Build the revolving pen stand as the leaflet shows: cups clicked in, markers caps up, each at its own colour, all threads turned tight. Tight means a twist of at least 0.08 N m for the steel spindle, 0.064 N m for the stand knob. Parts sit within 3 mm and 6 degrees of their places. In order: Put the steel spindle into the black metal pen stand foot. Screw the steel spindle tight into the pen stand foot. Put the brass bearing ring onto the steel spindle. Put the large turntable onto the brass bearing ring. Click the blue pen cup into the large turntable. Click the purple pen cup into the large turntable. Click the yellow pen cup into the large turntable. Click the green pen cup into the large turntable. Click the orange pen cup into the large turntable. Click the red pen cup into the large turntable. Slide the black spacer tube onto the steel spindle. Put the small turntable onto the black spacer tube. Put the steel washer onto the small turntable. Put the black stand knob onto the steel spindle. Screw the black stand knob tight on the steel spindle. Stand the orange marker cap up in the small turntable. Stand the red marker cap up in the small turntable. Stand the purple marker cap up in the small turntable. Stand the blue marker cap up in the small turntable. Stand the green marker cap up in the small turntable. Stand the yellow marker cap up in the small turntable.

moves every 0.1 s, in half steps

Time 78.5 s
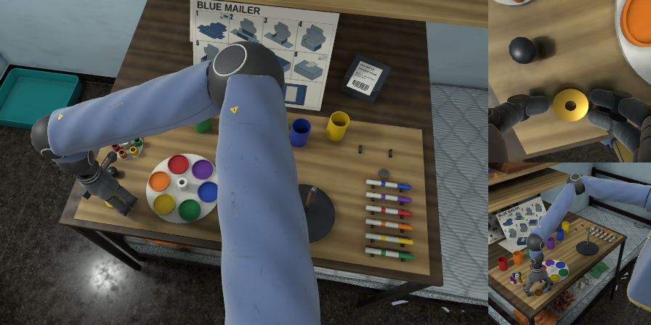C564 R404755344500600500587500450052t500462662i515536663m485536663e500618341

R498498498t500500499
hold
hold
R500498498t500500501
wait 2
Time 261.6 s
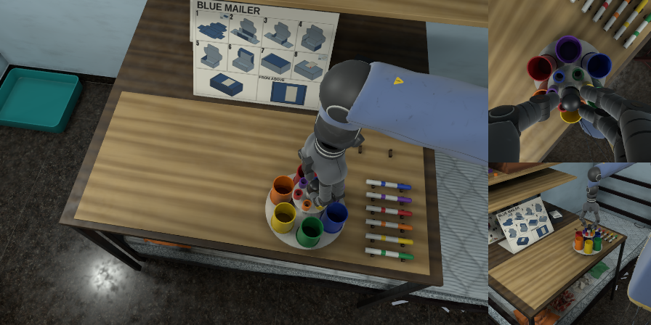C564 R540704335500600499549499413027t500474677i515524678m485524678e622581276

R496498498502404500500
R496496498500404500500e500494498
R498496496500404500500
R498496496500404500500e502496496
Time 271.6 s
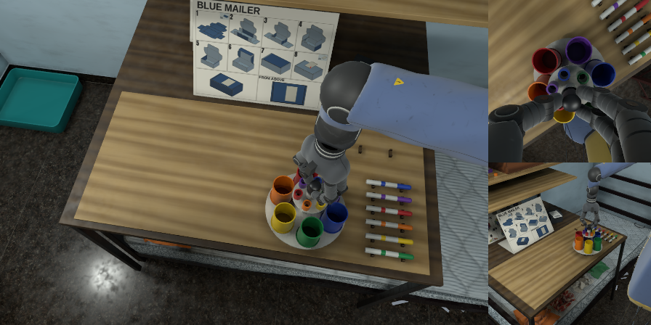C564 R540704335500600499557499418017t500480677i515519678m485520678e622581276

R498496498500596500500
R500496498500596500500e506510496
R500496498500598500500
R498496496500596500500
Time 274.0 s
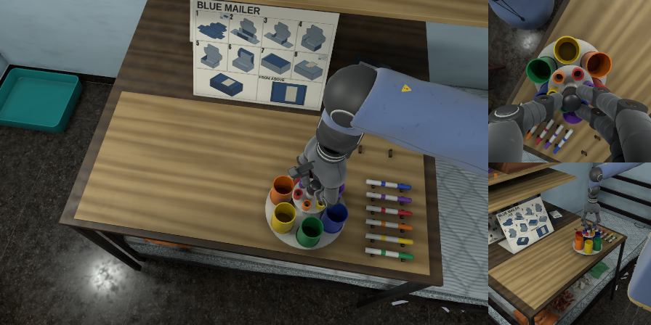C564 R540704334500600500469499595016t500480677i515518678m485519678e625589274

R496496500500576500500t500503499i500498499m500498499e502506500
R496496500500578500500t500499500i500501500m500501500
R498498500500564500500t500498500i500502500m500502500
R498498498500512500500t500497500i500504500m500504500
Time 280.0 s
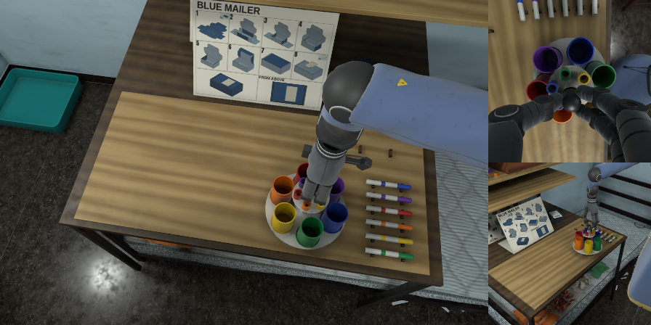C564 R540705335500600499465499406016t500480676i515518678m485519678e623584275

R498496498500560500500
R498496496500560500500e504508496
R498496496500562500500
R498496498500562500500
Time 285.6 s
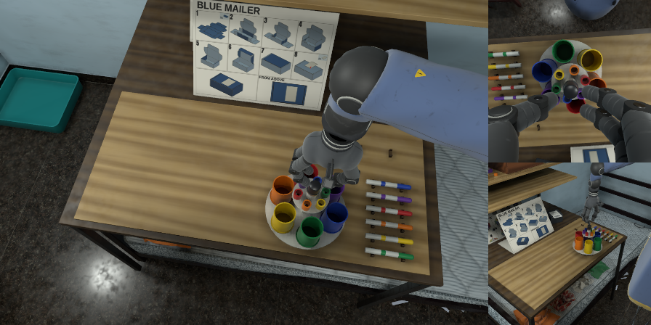C564 R541693334499600500404499528033t500472677i515527678m485526678e624579271

R498484498
hold
hold
hold
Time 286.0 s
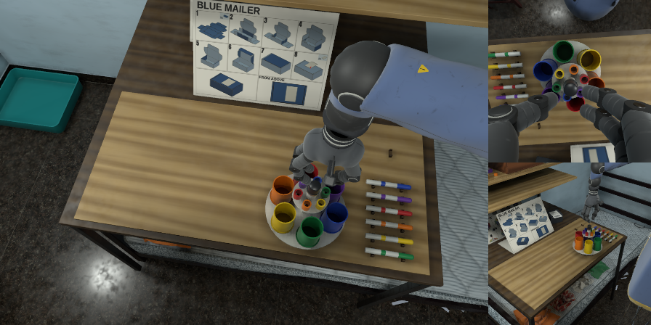C564 R541691334499600500404499529033t500472677i515527678m485526678e624578270

hold
hold
R496496496
hold
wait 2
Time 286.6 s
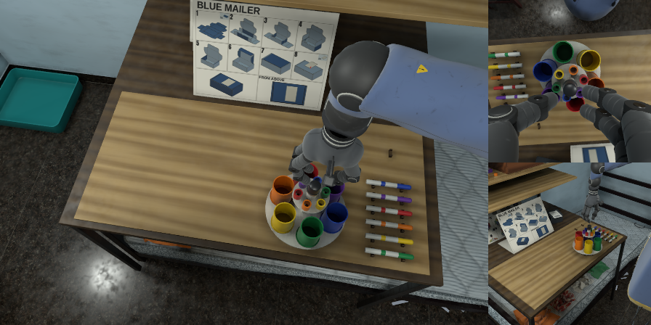C564 R540691334499600500404499529033t500472677i515527678m485526678e624578271

B493500494
B480501483
B466502472
B455503462
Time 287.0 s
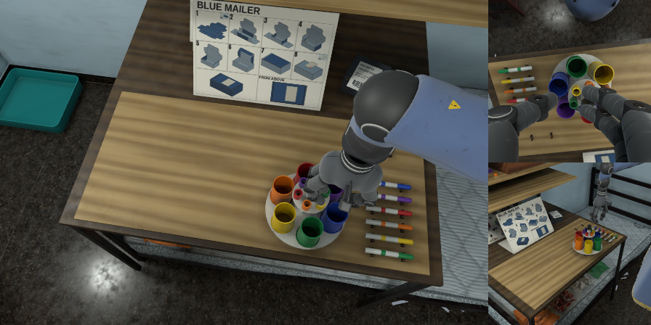C564 R550691317499600500406499535033t500472677i515527678m485526678e628578253

B447504455
R496496498500500500500 B443504453
B444504454
B451504458
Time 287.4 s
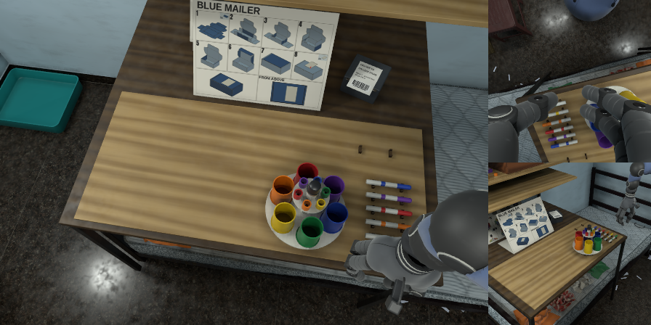C564 R565690277499600500412499547033t500472677i515527678m485526678e634578204

B460503465
B473501476
B487500488
hold
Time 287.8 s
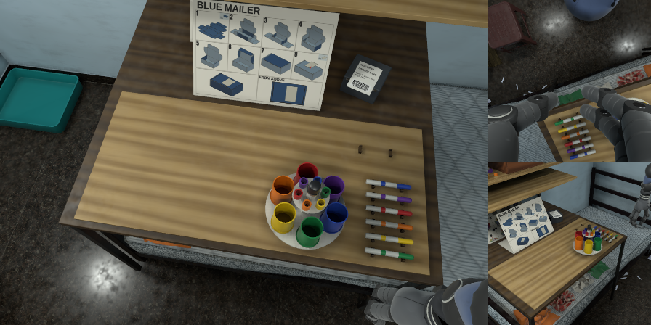C564 R570690260499600501415499553033t500472677i515527678m485526678e634578179

hold
hold
hold
hold
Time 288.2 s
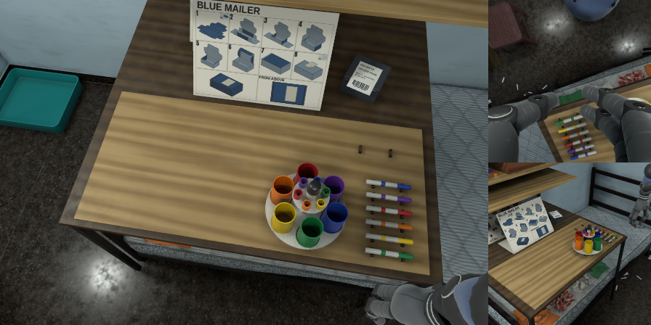C564 R570691261499600500415499553033t500472677i515527678m485526678e634578178

hold
R498498500
hold
hold
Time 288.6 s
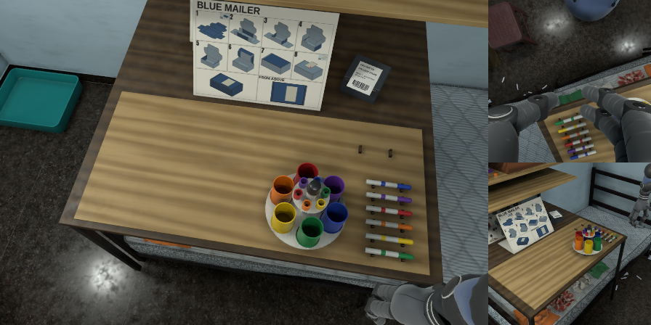C564 R570691261499600500415499553033t500472677i515527678m485526678e634578178

R505512516500482500500t500504500i500497500m500496500
R515526537500464500500t500506500i500495500m500495500
R522540555500450500500i500495500m500495500
R525548566502440498500t500504500i500495500m500496500e487510547
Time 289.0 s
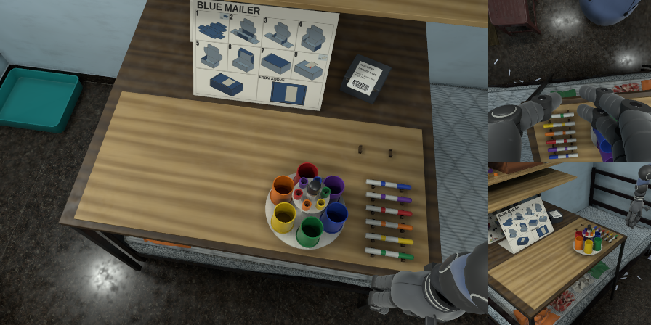C564 R574698270499600499403499525022t500477677i515522678m485522678e633580184

R527552570502436498500t500504499i500497499m500497499e484512553
R527552570502436500500t500501500i500498500m500498500e484514551
R527550568504436500500e483512547
R529550568504434498500
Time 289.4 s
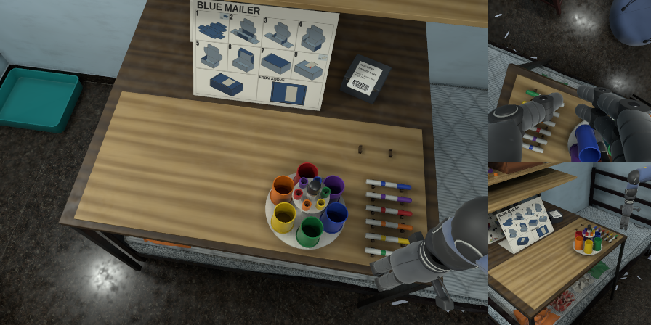C564 R581710286499600499403498476018t500479677i515520678m485520678e628582197

R529550570504434498500e484536553
R529554570504434498500e488550549
R529554568504436498500e484548551
R527550570504436500500e484552549
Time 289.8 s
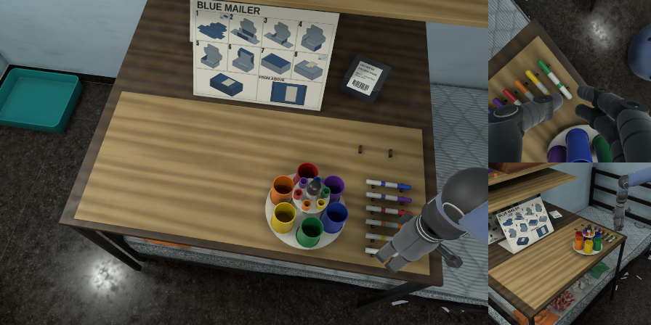C564 R587723302499600499426499433018t500479677i515520678m485519678e624589209

R527550570504436500500e480546550
R527552568504436498500
R527548568504436498500e470538554
R525544564504442498500e472552552
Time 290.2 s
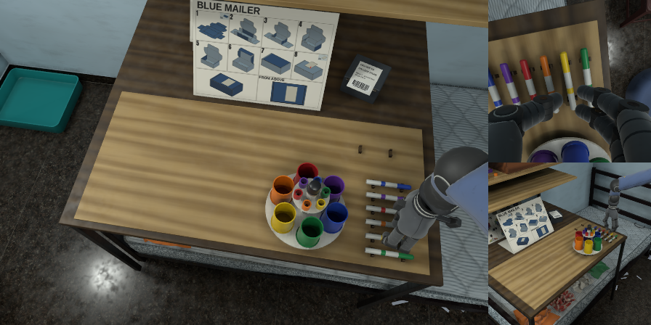C564 R594735317499600499466499406018t500479677i515520678m485519678e618598221

R522540553502456498500
R517528539502472500500
R508512521
R500500506504496498500
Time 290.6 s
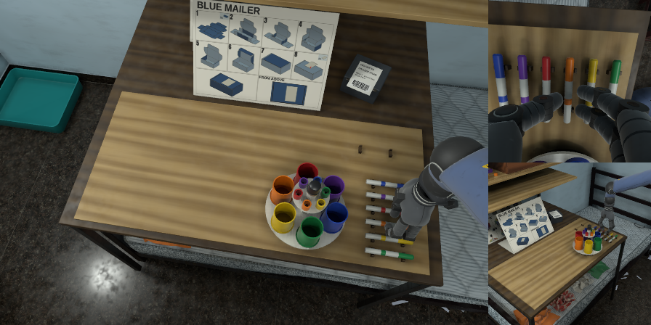C564 R597741325499600499483499401018t500479677i515520678m485519678e613603228

hold
hold
R502506500
R506518502e500530504
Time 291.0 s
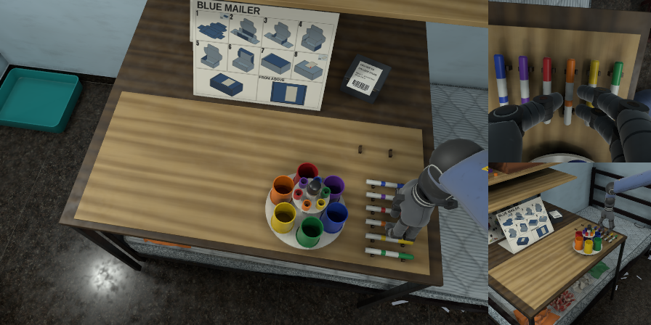C564 R598742325500600500484500401018t500479677i515520678m485519678e613604228

R506522500e502538502
R502522498e504538500
R498520498
R496518498
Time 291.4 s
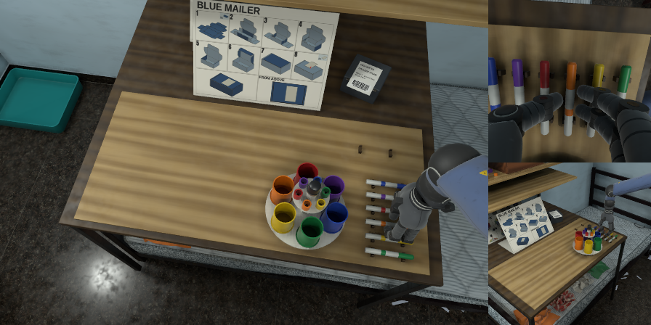C564 R599747325500600500484500401018t500479677i515520678m485519678e614610228

R496514498
R498508498
R500502498
hold
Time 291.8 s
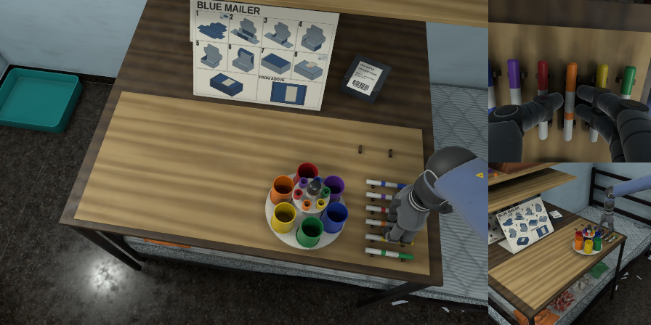C564 R599749325500600500484500401018t500479677i515519678m485519678e614612228

R498498498
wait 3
Rt500504500i500496500m500496500
Rt500505500i500495500m500495500
Rt500505500i500495500m500495500
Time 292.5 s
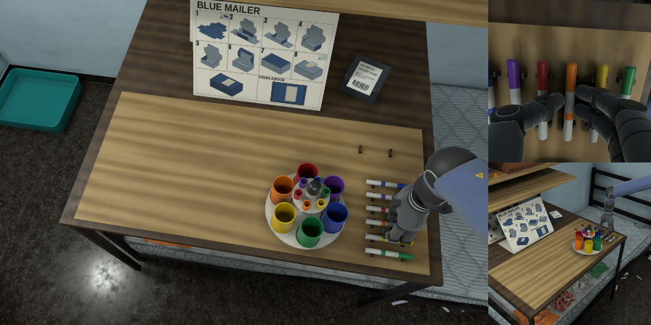C564 R599750325500600500484500401012t500482677i515517678m485517678e614612228

Rt500501500i500499500m500499500
R498496500t500503499i500498499m500498499
Rt500506497i500496498m500495498
Rt500508496i500494497m500493497
Rt500507497
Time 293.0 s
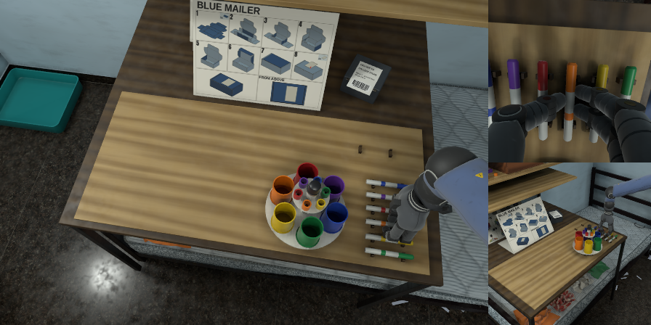C564 R599750325500600500484500401010t500484676i515516678m485516678e614612229

Ri500493498
Rm500493498
R498492498502498500500i500494498
R494470498504494498500
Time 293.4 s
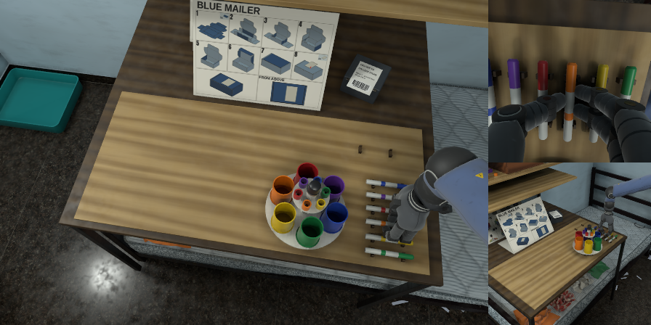C564 R599749325500600501485501401009t500484676i515516678m485516678e614611228

R488446497510486493500
R477424494523468482500
R469412490538450471500
R461404489547442464500e550446412
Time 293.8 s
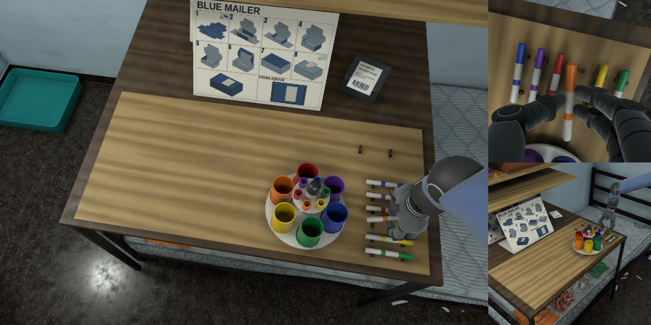C564 R595735324511598519509518402009t500484676i515515678m485515678e621601217

R457402489551446460500e546460412
R453398491553454456500e538474421
R449394494555460452500e533488429
R439398492550466448500e519496458
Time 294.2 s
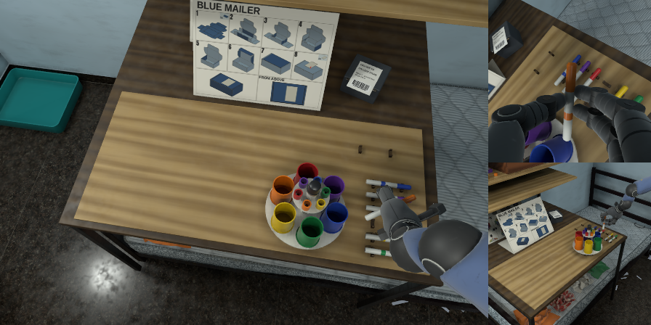C564 R586712324526575560553541426009t500484676i515515678m485515678e629593200

R429406491546474446500e507502485
R425434493537482453500e490502523
R425466495527488462500e478506552
R424482500521490464500e469506562
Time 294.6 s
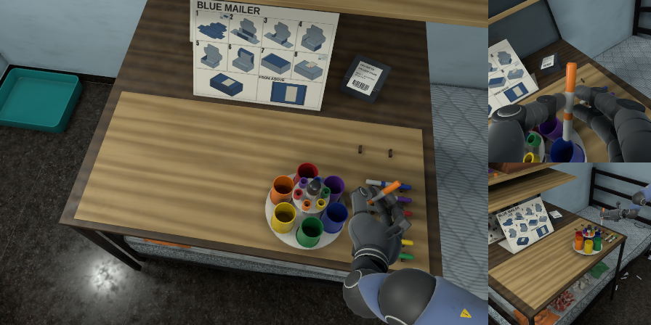C564 R571696323536545582577536447009t500484676i515515678m485515678e627592204

R424488498519494464500e446490586
R419496494519496460500
R412500497519498458500
R406500501519500456500
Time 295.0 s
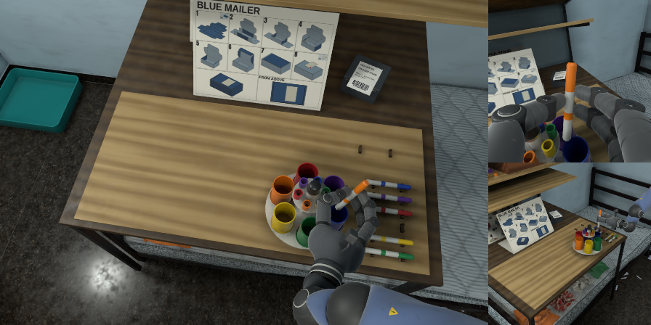C564 R555694322542522588587518454009t500484676i515515678m485515678e614594225

R404504501521504454500
R410506505519506460500
R433508511510504479500e456580551
R461506513506502494500e482556521
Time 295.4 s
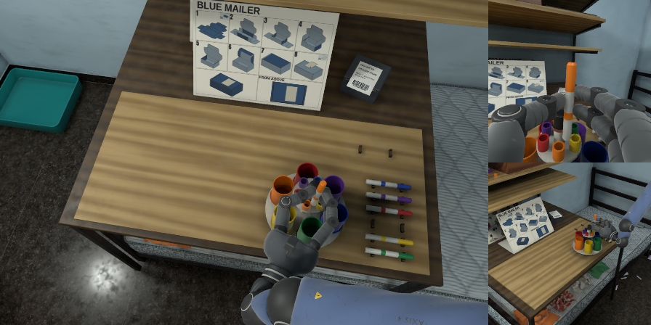C564 R537694323547501588588501453009t500484676i515515678m485515678e601611242

R484504505
hold
hold
hold
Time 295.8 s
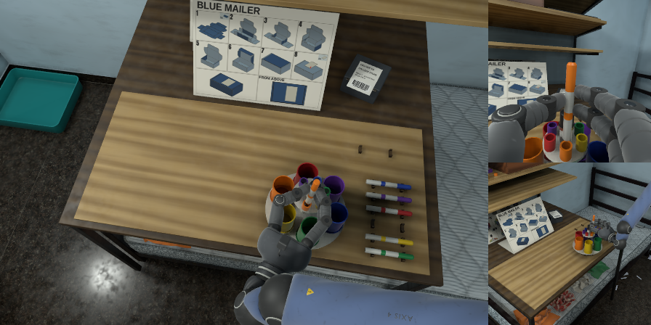C564 R535695324548500588588501452009t500484676i515515678m485515678e600614244

hold
R498498500
R500498500
hold
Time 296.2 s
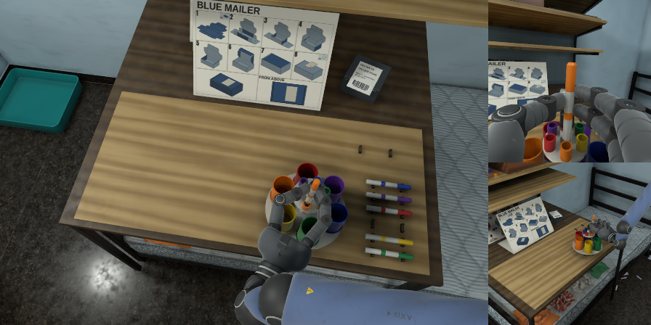C564 R535695324548500588588501452009t500484676i515515678m485515678e600614244

hold
hold
R496500498
R496504496498500500500
R494506494
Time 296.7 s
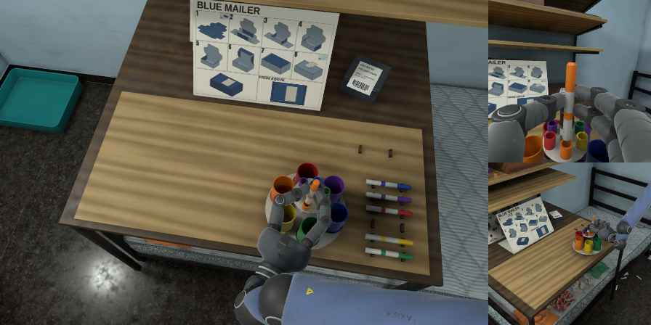C564 R535696324548501588588501452009t500484676i515515678m485515678e600614244

R494506494
R496508496
R498508498
R498508498
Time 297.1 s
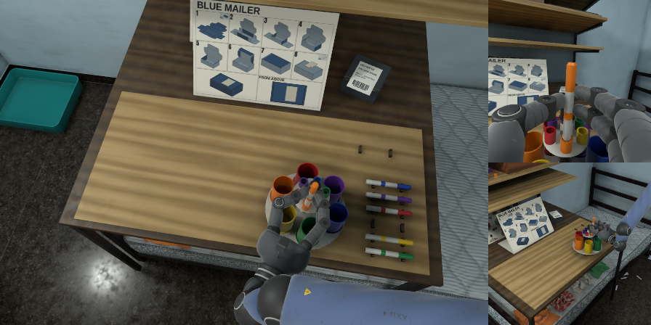C564 R535699324548501588588501452009t500484676i515515678m485515678e599616244

R496508498
R496508498
R498508498
R498508498
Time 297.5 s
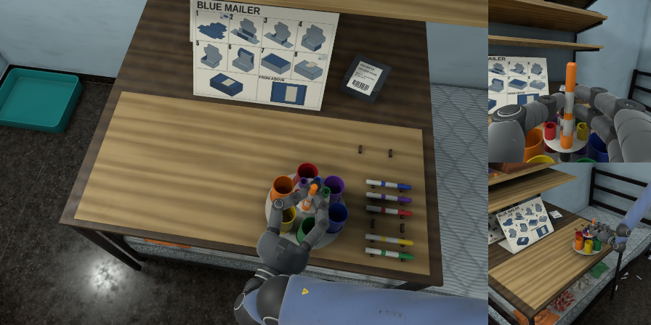C564 R535701324548501588588501452009t500484676i515515678m485515678e598617245

R498508498
R498508498
R498508498
R496506498
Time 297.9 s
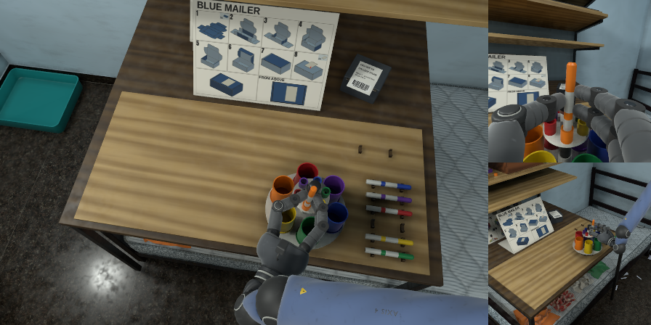C564 R535704324548501588588501452009t500484676i515515678m485515678e597618246

hold
hold
hold
hold
R506496496500494498500
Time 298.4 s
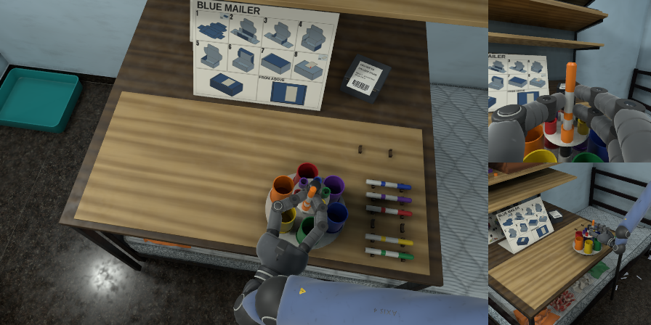C564 R535704324548501588588501452009t500484676i515515678m485515678e597618246

R516496493500488498500e485442511
R524496494500482500500e475426516
R528496496498480500500e463420521
R528498502498482500500e460436525
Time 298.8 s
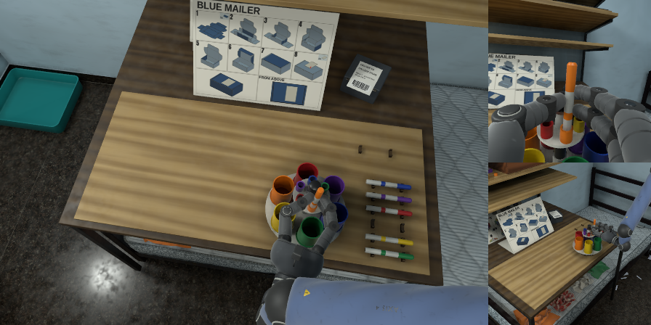C564 R540704323535500594594500465009t500484676i515515678m485515678e591602251

R525498506498484500500e464462523
R518496505498490500500e479486512
R510496503500496500500e496504504
R504498502500500500500e504514500
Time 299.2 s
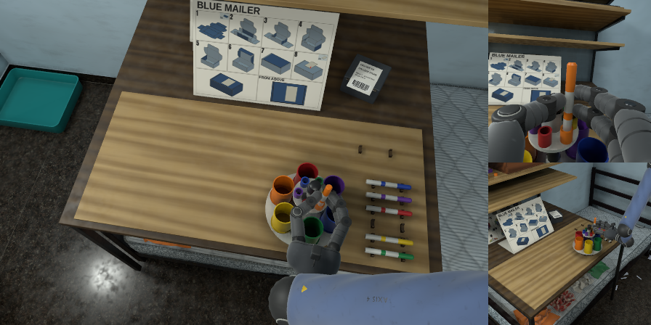C564 R544704324525501597597500475009t500484676i515515678m485515678e585596254

Re502510500
hold
hold
R496496498
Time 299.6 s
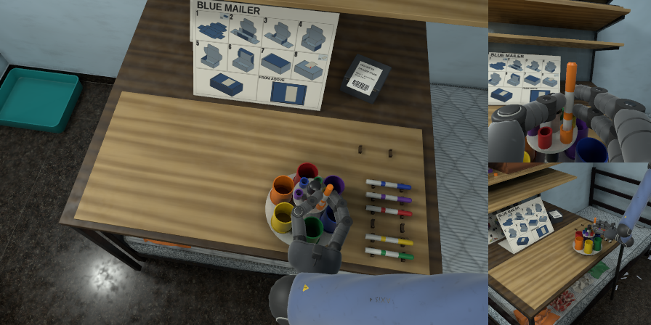C564 R544704324526501597597500474009t500484676i515515678m485515678e586598253

hold
hold
R496496496
hold
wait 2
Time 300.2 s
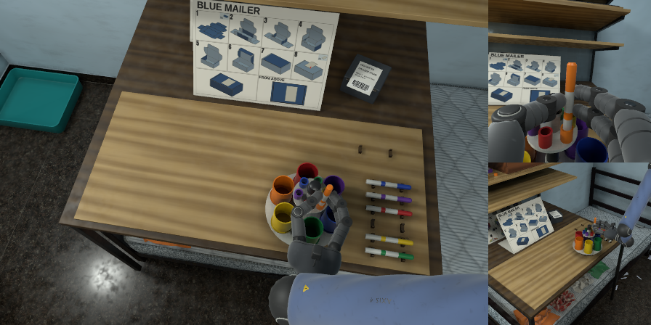C564 R544704324526501597597500474009t500484676i515515678m485515678e586598253

Rt500504499i500497500m500497499
Rt500499500i500499500m500499500e498506502
Rt500499500i500501500m500502500
Rt500497500i500503500m500503500e496506502
